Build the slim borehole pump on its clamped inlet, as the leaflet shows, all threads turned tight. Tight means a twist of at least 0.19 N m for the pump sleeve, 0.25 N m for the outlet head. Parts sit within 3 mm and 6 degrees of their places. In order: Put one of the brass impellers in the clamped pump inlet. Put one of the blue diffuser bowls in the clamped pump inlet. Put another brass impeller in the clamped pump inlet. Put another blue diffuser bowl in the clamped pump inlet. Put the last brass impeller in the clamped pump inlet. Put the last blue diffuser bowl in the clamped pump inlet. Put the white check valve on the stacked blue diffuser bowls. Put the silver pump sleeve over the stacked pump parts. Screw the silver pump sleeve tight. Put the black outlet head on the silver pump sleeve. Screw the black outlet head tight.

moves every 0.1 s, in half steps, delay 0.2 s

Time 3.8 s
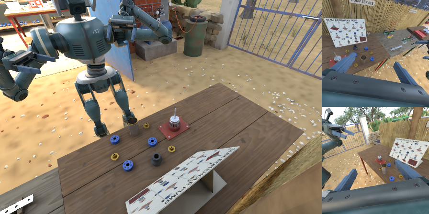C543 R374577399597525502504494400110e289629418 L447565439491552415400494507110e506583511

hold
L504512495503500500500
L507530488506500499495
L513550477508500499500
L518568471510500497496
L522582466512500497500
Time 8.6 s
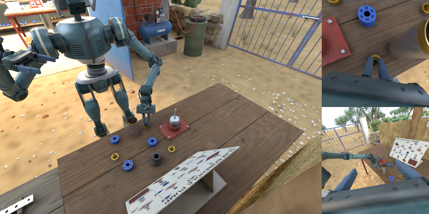C543 R374577399597525502504494400110e289629418 L473679397498590456400500506015e488624496

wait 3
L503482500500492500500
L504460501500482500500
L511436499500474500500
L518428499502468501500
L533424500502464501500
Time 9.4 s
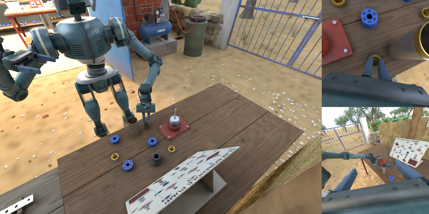C543 R374577399597525502504494400110e289629418 L474675397500590456400500500015e488623496

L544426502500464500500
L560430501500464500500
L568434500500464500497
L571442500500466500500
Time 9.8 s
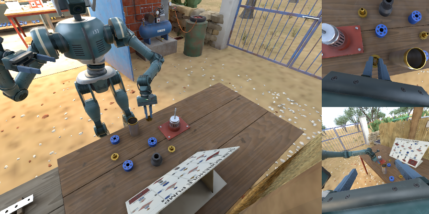C543 R374577399597525502504494400110e289629418 L480660397511590458403500475009e491618494

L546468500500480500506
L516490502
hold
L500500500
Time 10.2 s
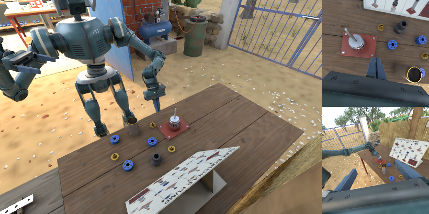C543 R374577399597525502504494400110e289629418 L493648397520590461411500454006e493613493

L500502500500500500516
L490512503
L481528505500502500527
L470544509500504500500
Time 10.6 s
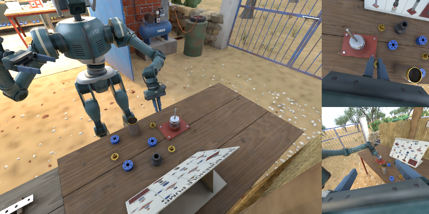C543 R374577399597525502504494400110e289629418 L493648397520590461411500454016e493613493

L464554510500504500533
L465554508500504500500
L471548508500504500522
L479538507500504500500
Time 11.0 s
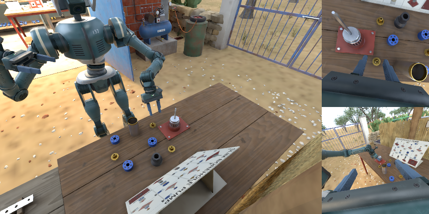C543 R374577399597525502504494400110e289629418 L488657399519590461410500456050e492617495

L488528503500504500500
L494516501
L500506500
hold
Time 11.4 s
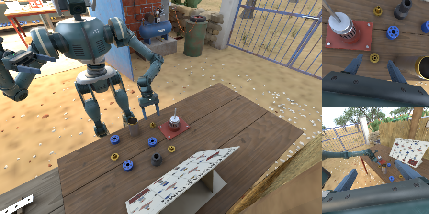C543 R374577399597525502504494400110e289629418 L483665400518590460409500458072e490621496

hold
L500500500
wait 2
L501510496500500500493
L502524494500500500479
L502538491
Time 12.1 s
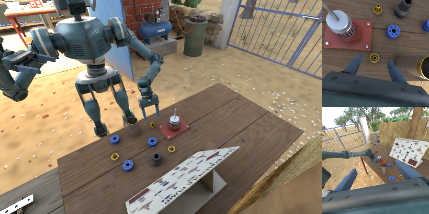C543 R374577399597525502504494400110e289629418 L483666400518590460409500459072e490621497

L505544491500500500479
L503542492
L504536495500500500492
L501528498
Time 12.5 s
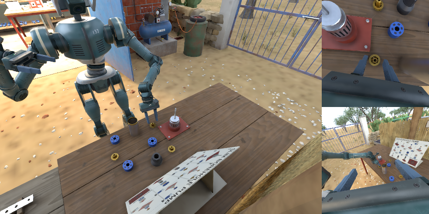C543 R374577399597525502504494400110e289629418 L484674398518590460409500459041e488623495

L500520500
hold
L500504500
hold
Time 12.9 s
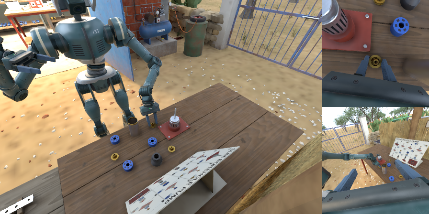C543 R374577399597525502504494400110e289629418 L484679398518590460409500459036e486625495

L500500500500500500472
hold
hold
hold
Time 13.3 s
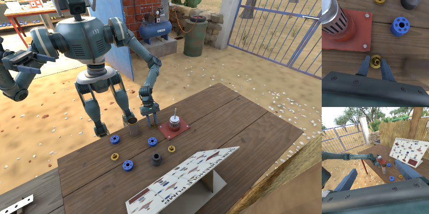C543 R374577399597525502504494400110e289629418 L484679398518590460409500459027e486625495

hold
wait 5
L500480500500498500500
L502454501500496500500
L503426500500494500500
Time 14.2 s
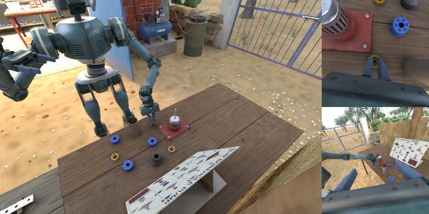C543 R374577399597525502504494400110e289629418 L484679398518590460409500459015e486625495

L503410500500490500500
L513398500500488500500
L530396501500488500500
L553404501500488500500
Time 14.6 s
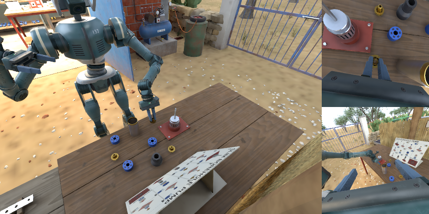C543 R374577399597525502504494400110e289629418 L484666398520590461411500454015e489621494

L568418500500488500500
L578434501500488500500
L580448502500490500500
L572460503498492499500
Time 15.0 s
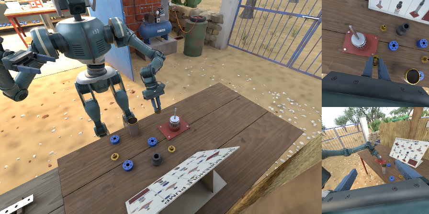C543 R374577399597525502504494400110e289629418 L494646398523590463415500447015e493613492

L560468501498494499500
L543480501501496498500
L531484499501496498500
L516492500
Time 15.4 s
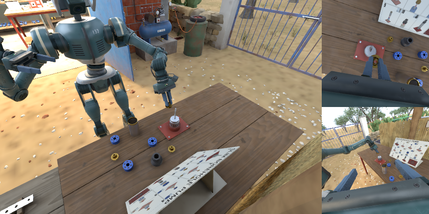C543 R374577399597525502504494400110e289629418 L509637399526590464419500441015e496607492

hold
hold
hold
hold
